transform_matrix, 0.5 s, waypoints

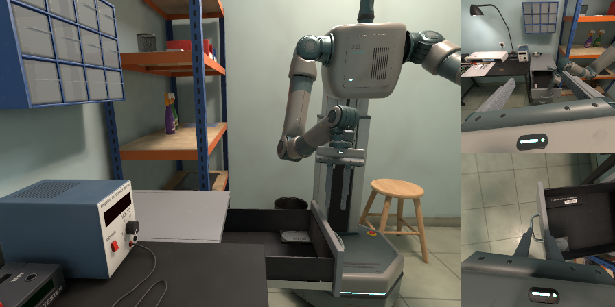R 564 -236 743, 31 -11 -94, -27 -96 2, 31. L 666 72 1103, -3 -95 -32, -99 -1 12, 128. Camera 1278 -481 1076, -97 -8 -24, -8 100 -2
right matrix: 0.909 -0.274 0.312 0.564 -0.252 -0.961 -0.112 -0.236 0.331 0.023 -0.943 0.743; gripper: 0.031
left matrix: 0.120 -0.992 -0.031 0.666 -0.317 -0.009 -0.948 0.072 0.941 0.124 -0.315 1.103; gripper: 0.128

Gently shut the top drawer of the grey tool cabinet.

right matrix: 0.924 -0.027 0.382 0.562 0.061 -0.974 -0.217 -0.211 0.378 0.223 -0.899 0.680
left matrix: 0.119 -0.992 -0.030 0.666 -0.317 -0.009 -0.948 0.073 0.941 0.122 -0.316 1.103
